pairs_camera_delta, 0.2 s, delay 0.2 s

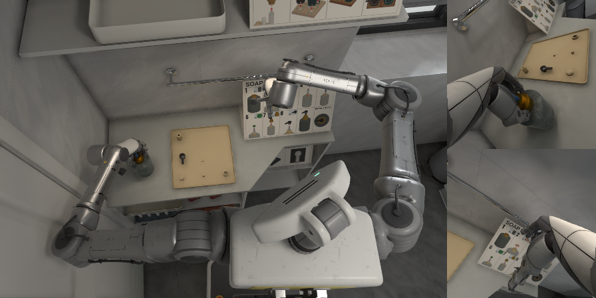R 165 -178 1209, 0 42 91, 0 -91 42, 104, tips 9 -10 133, 25 112 135, 7 113 135, -11 113 131. L -362 39 1369, -1 42 91, -60 72 -34, 34, tips 14 -25 134, 24 -75 134, 5 -75 134, -11 -47 60. Camera 1388, 0 -41 -91

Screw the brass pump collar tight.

R: position x=-1 y=+0 z=+0 | L: position x=+0 y=+1 z=+4 rotation rx=+0.2 ry=+5.8 rz=+11.0 grip=-15 thumb thumb_x=+1 thumb_y=-35 thumb_z=-12 index index_x=-1 index_y=+14 index_z=-4 middle middle_x=+1 middle_y=+14 middle_z=-5 ring ring_x=+0 ring_y=+0 ring_z=+0
